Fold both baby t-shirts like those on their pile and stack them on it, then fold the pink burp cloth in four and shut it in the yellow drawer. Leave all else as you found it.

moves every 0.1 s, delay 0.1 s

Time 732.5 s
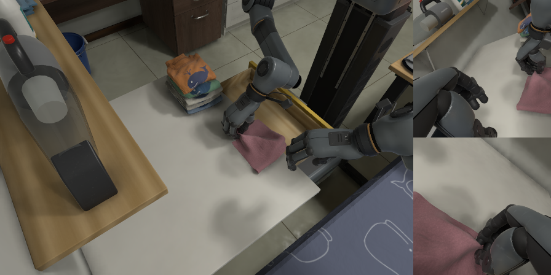C555 R528689381506600502410507457000t517543620i525559624m506559623r486557621e546637481 L560650332483598503597518484040t516482624i526425625m506425625r485424621e673582342

Ri499491497m500496499
Rt502510496i499491497m500496499r500498500
Ri499490497m500495499
hold
Rt502511496
Rm500495498r500499500
R500503501t502512496i499490497
Rr500499500
Ri499489496
Rt502513495m500495498r500499500
hold
R500501501
R500498501500500501500
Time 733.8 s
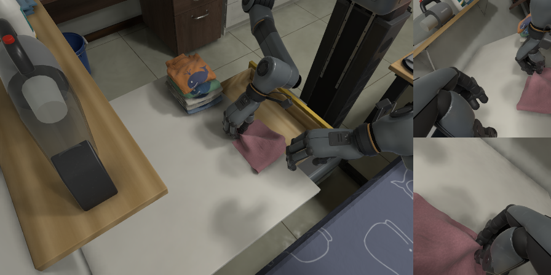C555 R528689381506600502410507457000t517543621i525559624m506558624r487554621e546637481 L560650332483598503597518484040t516482624i526425625m506425625r485424621e673582342

R499494500m500495498
R499489500500499501500m500495498r500499500e495498501
R499486499499499502500e494498501
R500485499499499502500e495498501
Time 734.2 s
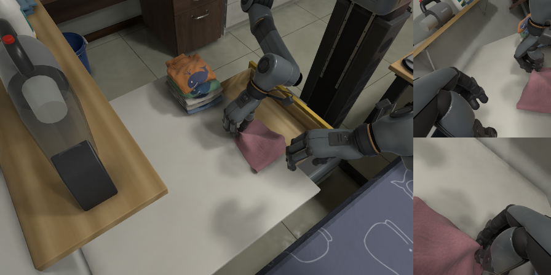C555 R528687381505600502410505456000t516543621i525558624m506557624r487553621e545637482 L560650332483598504597518484040t516482624i526425625m506425625r485424621e673582342

R499484498499499502500
R499485498499498502500
R499488499499499502500
R499490500499499502500
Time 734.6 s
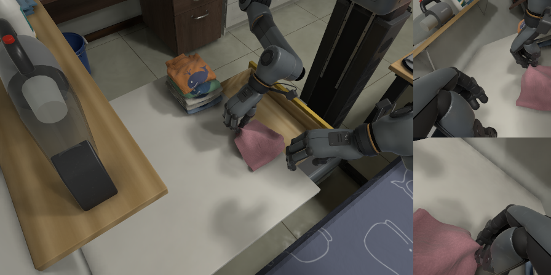C555 R527680380501600501411501454000t516543621i525558624m506557624r487553621e544636482 L560650332483598504597518484040t516482624i526425625m506425625r485424621e673582342

R499493500
hold
hold
hold
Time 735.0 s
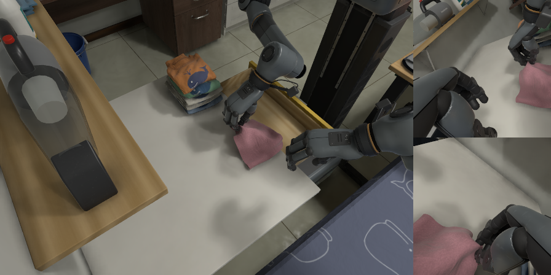C555 R527677380500600500411500454000t516543621i525558624m506557624r487553621e543636482 L560650332483598504597518484040t516482624i526425625m506425625r485424621e673582342

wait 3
R500494500500499501500
R499488499499498501500
R498483498499497502500
R497481498499497502500
